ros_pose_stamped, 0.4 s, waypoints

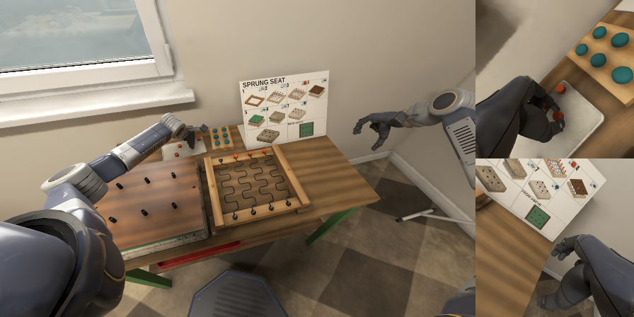R 654 -354 171, 0 0 -100, 90 43 0, 72, tips 15 3 125, 23 90 126, 6 91 126, -10 40 66, -21 39 60. L 640 340 19, 0 0 -100, -97 -24 0, 4, tips 15 -33 124, 16 -60 125, 6 -44 72, -10 -40 64, -21 -40 58. Base. Head 11 50. Camera 110 15 611, 63 13 -77, 19 -98 0
right_pose: {position: {x: 0.6542, y: -0.3537, z: 0.1713}, orientation: {x: -0.533, y: -0.846, z: 0.001, w: 0.000}}
right_gripper: {position: 0.0721}
right_thumb: {thumb_x: 0.0150, thumb_y: 0.0031, thumb_z: 0.1246}
right_index: {index_x: 0.0235, index_y: 0.0898, index_z: 0.1257}
right_middle: {middle_x: 0.0060, middle_y: 0.0907, middle_z: 0.1257}
right_ring: {ring_x: -0.0102, ring_y: 0.0402, ring_z: 0.0659}
right_little: {little_x: -0.0213, little_y: 0.0391, little_z: 0.0595}
left_pose: {position: {x: 0.6399, y: 0.3400, z: 0.0190}, orientation: {x: -0.788, y: 0.616, z: 0.001, w: 0.001}}
left_gripper: {position: 0.0040}
left_thumb: {thumb_x: 0.0149, thumb_y: -0.0328, thumb_z: 0.1240}
left_index: {index_x: 0.0157, index_y: -0.0600, index_z: 0.1255}
left_middle: {middle_x: 0.0065, middle_y: -0.0437, middle_z: 0.0717}
left_ring: {ring_x: -0.0103, ring_y: -0.0402, ring_z: 0.0640}
left_little: {little_x: -0.0213, little_y: -0.0396, little_z: 0.0580}
base: {forward: 0.0000, left: 0.0000, turn_left: 0.000}
head: {pan: 0.196, tilt: 0.870}

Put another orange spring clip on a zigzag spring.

right_pose: {position: {x: 0.6541, y: -0.3541, z: 0.1715}, orientation: {x: -0.534, y: -0.845, z: 0.002, w: -0.001}}
right_gripper: {position: 0.0727}
right_thumb: {thumb_x: 0.0151, thumb_y: 0.0028, thumb_z: 0.1246}
right_index: {index_x: 0.0234, index_y: 0.0894, index_z: 0.1257}
right_middle: {middle_x: 0.0060, middle_y: 0.0909, middle_z: 0.1258}
right_ring: {ring_x: -0.0103, ring_y: 0.0404, ring_z: 0.0653}
right_little: {little_x: -0.0209, little_y: 0.0391, little_z: 0.0595}
left_pose: {position: {x: 0.6361, y: 0.3326, z: 0.0465}, orientation: {x: -0.790, y: 0.613, z: 0.003, w: 0.003}}
left_gripper: {position: 0.0006}
left_thumb: {thumb_x: 0.0157, thumb_y: -0.0378, thumb_z: 0.1230}
left_index: {index_x: 0.0167, index_y: -0.0547, index_z: 0.1245}
left_middle: {middle_x: 0.0065, middle_y: -0.0438, middle_z: 0.0673}
left_ring: {ring_x: -0.0101, ring_y: -0.0401, ring_z: 0.0594}
left_little: {little_x: -0.0208, little_y: -0.0396, little_z: 0.0544}
base: {forward: -0.0004, left: 0.0000, turn_left: 0.000}
